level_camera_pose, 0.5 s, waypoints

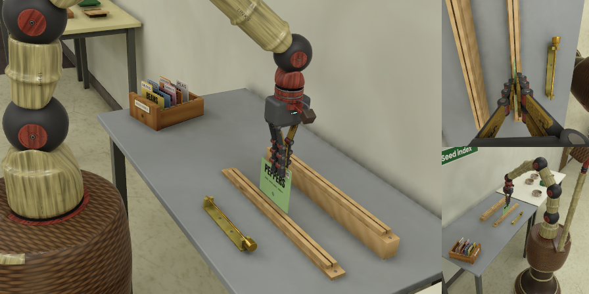R 167 626 1064, 1 100 0, -88 0 -48, 2. Base. Camera 775, 2 48 88, 100 -4 0
R542656516501600500412500452002 B500500500

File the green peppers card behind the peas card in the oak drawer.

R530649543499600501414500449000
